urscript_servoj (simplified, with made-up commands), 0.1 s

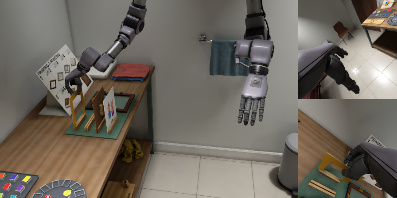R joints 4 15 69 -22 -66 85, 423 -499 201, 0 0 -100, 22 -98 0, 16, tips 15 30 124, 22 61 125, 5 62 125, -11 41 66, -27 38 60. L joints 10 14 97 13 -71 2, 540 353 354, 0 0 -100, -100 0 0, 96, tips 15 12 123, 26 -105 124, 5 -106 125, -16 -106 122, -40 -102 103. Torso joints 781. Base. Camera 1557 470 996, -77 -38 -51, -42 91 -4
right: servoj([0.0707, 0.2689, 1.1990, -0.3921, -1.1499, 1.4913])
right: rq_move(212)
right: set_thumb([0.015, 0.030, 0.124])
right: set_index([0.022, 0.061, 0.125])
right: set_middle([0.005, 0.062, 0.125])
right: set_ring([-0.011, 0.041, 0.066])
right: set_little([-0.027, 0.038, 0.060])
left: servoj([0.1829, 0.2493, 1.7015, 0.2356, -1.2347, 0.0341])
left: rq_move(0)
left: set_thumb([0.015, 0.012, 0.123])
left: set_index([0.026, -0.105, 0.124])
left: set_middle([0.005, -0.106, 0.125])
left: set_ring([-0.016, -0.106, 0.122])
left: set_little([-0.040, -0.102, 0.103])
set_torso([0.781])
set_base([0.000, 0.000, 0.0000])

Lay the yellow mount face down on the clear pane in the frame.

right: servoj([0.0704, 0.2688, 1.1931, -0.3947, -1.1440, 1.4952])
right: rq_move(229)
right: set_thumb([0.015, 0.032, 0.124])
right: set_index([0.022, 0.056, 0.125])
right: set_middle([0.005, 0.058, 0.125])
right: set_ring([-0.011, 0.040, 0.066])
set_base([0.000, 0.000, -0.0001])
